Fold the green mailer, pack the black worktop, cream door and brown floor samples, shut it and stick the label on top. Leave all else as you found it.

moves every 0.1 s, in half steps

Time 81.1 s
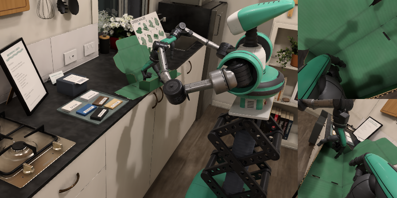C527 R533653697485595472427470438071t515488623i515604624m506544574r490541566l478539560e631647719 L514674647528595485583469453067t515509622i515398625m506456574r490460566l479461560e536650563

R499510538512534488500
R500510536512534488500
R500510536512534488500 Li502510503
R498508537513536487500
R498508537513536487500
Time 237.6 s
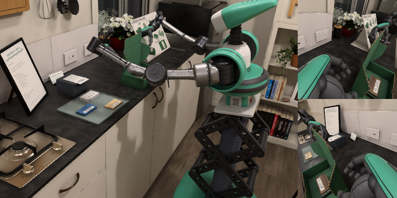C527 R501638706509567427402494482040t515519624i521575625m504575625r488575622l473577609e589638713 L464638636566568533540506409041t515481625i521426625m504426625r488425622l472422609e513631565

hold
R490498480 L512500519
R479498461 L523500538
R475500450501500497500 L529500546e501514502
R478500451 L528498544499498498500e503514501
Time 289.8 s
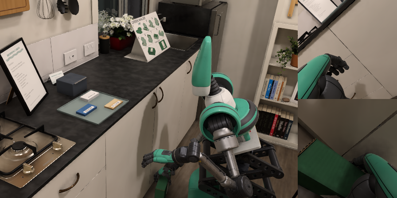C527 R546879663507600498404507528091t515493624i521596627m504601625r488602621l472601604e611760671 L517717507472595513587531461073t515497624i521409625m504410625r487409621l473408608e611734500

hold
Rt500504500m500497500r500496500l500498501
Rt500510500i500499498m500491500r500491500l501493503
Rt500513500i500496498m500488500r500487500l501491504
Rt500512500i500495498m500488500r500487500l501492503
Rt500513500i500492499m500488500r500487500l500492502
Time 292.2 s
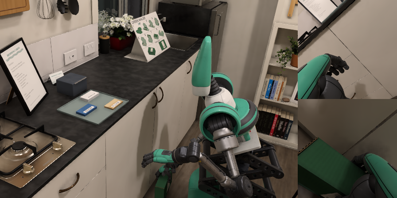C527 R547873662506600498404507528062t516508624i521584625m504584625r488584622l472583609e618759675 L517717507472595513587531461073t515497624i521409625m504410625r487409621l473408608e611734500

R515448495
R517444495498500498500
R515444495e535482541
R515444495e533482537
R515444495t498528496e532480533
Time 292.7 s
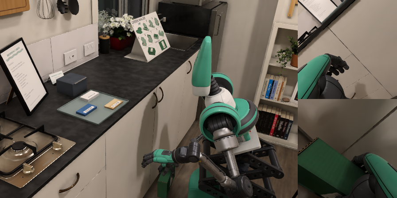C527 R550860661507600498404507528062t516508624i521584625m504584625r488584622l473583609e629754685 L517717507472595513587531461073t515497624i521409625m504410625r487409621l473408608e611734500

R516444497
R516450497
R510470498
hold
hold
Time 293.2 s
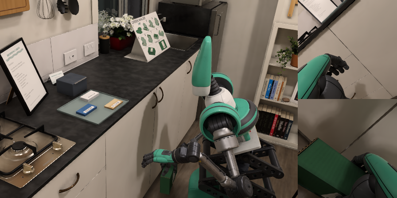C527 R553849660507600498404507528062t516508624i521584625m504584625r488584622l473583609e634751689 L517717507472595513587531461073t515497624i521409625m504410625r487409621l473408608e611734500

hold
hold
B498501496
B494503483
B488506465
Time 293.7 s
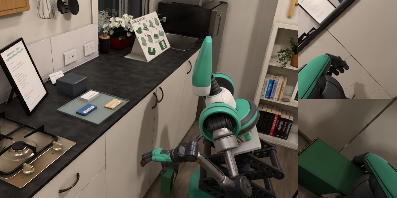C527 R555849661507600498405507530062t516508624i521584625m504584625r488584622l473583609e637751689 L516717509472595513586531459073t515497624i521409625m504410625r487409621l473408608e610734500

B483508449
B480510439
Rt497528496i500486499 B478511436
B479511439
B482509448
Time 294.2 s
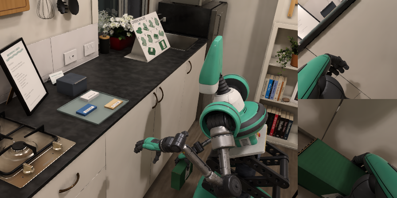C527 R580849671506600496414507550062t515508624i521584626m504584625r488584622l473584609e664751680 L508716531476595519574531441073t515497624i521409625m504410625r487409621l473408608e598734501

B488506462
B494503480
hold
hold
hold
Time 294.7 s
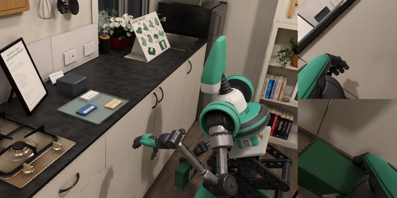C527 R586849672506600496417507555062t515508624i521584626m504584625r488584622l473584609e672751676 L507717537477595520571531437073t515497624i521409625m504410625r487409621l473408608e594734502

hold
R498492501e503496492 L502494499
R496482502e505488479 L502482499e498488501
R495468503501500502500e506476472 L502470499501500502500e499476503
R496460502e504464469 L502460499e503464501
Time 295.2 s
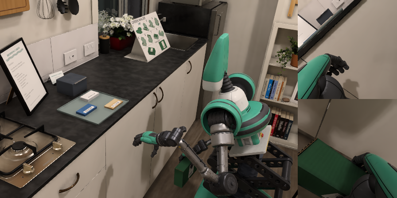C527 R585845673505600496417506555062t515508624i521584626m504584625r488584622l473584609e673749673 L507712536476595521571532437073t515497624i521409625m504410625r487409621l473408608e594732502

R498452501501500502500e504456469 L502452499e504454498
R497442499e507452470 L502444499e500448496
R500442500e507452474 L502444499e500448496
R498450501e502452477 L502450499501500502500e505450497
R500456500e499454480 L500458500e510450497
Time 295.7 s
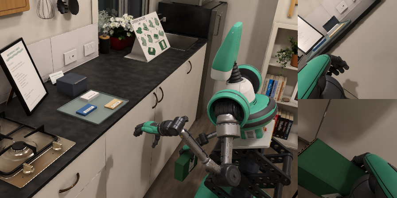C527 R585832673505600497417506555062t515508624i521584626m504584625r488584622l473584609e674737666 L507699536476595521571532437073t515497624i521409625m504410625r487409621l473408608e594719501

R500456500e500454482 L500458500e508452498
R499458498e498454483 L500460500e506452499
R500456500e498454483 L502458499e505452497
R502458499e499454485 L502460499e507452496
R502460499e497454486 L500460500e505454497
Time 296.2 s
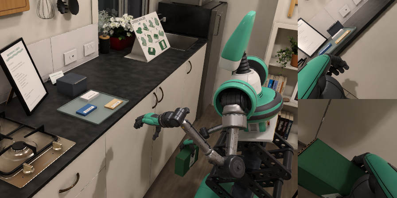C527 R585821673505600497417506555062t515508624i521584626m504584625r488584622l473584609e673725661 L507689536475595521571532437073t515497624i521409625m504410625r487409621l473408608e596706500

R500458500e497454486 L500458500e505452497
R500456500e497454486 L500456500e503450496
R500458500e497454486 L500460500e505452497
R502460499e497454486 L500462500e505454497
R501458497e497454486 L500462500499500498500e505454497
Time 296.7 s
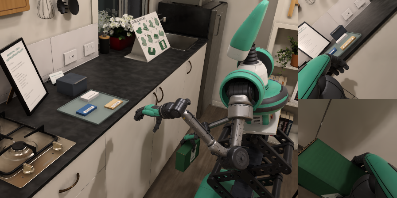C527 R585811673505600497417506555062t515508624i521584626m504584625r488584622l473584609e672713657 L507678536476595521571532437073t515497624i521409625m504410625r487409621l473408608e597693500

R502456499e498454487 L500458500e503452496
R502458499e497454486 L500458500e504452498
R502458499e497454486 L500458500e505454497
R504458498e496454484 L500460500e505454497
R504460498499500498500e496454482 L500462500e505454497
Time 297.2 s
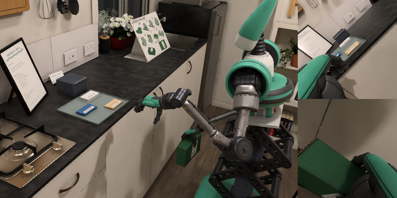C527 R585799673505600497417506555062t515508624i521584626m504584625r488584622l473584609e672701654 L507666536476595521571532437073t515497624i521409625m504410625r487409621l473408608e598681499

R503468496e491456482 L500468500e508456498
R502476499t499528496r500496500l499498500e487462484 L500478500499500498500e509464500
R502486499e490478485 Le505480502
R502496499e497494490
Rl500496501e503504496
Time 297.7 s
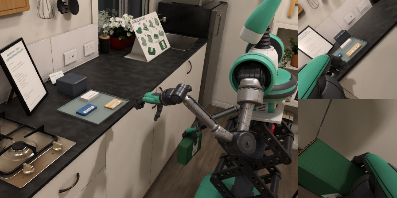C527 R586796672506600496417507555062t515508624i521584626m504584625r487584622l472584609e669693650 L507663536477595521571531437073t515497624i521409625m504410625r487409621l473408608e600673499

hold
hold
Rl500498500
E500492
E500468
